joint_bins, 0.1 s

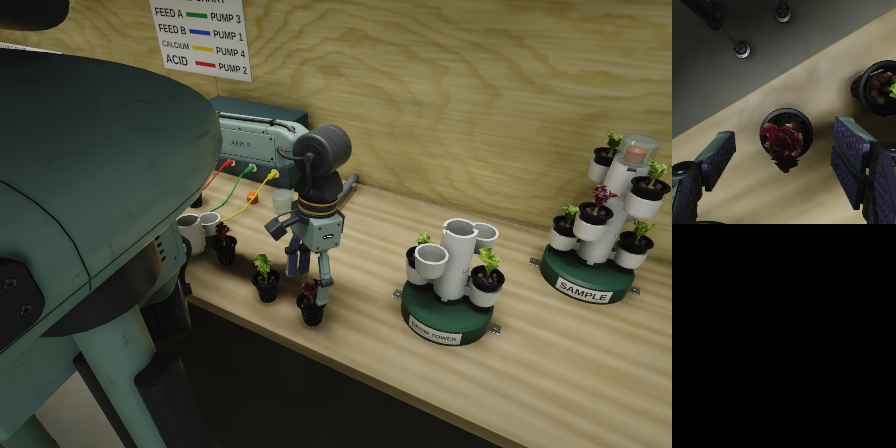R joints -43 101 73 138 -117 -97 -58, 465 -125 100, -11 9 -99, 64 77 -1, 80. Torso joints 599. Base. Camera -35 -355 606, 77 28 -57, 33 -94 -1

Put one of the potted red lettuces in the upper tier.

128 125 136 130 136 131 128 169 128 128 128 128
